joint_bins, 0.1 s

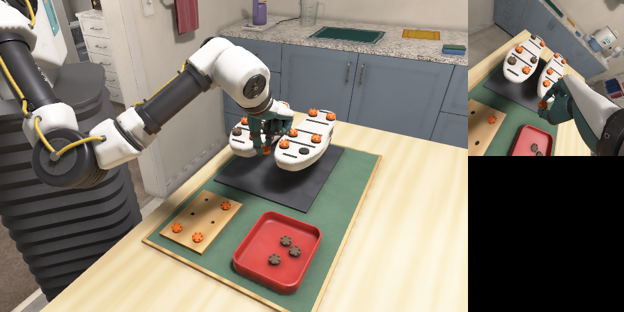R joints 19 44 105 65 -86 -25, 479 -357 1049, 0 0 -100, 76 64 0, 9, tips 15 31 124, 15 64 125, 7 45 63, -10 42 56, -22 42 51. Torso joints 453. Base. Camera 258 -942 1445, 21 80 -56, 96 -27 -4

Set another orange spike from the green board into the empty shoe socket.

151 114 100 122 111 99 0 128 128 128 128 128 128 128 128 128 128 128 128 128 128 128 128 128 128 128
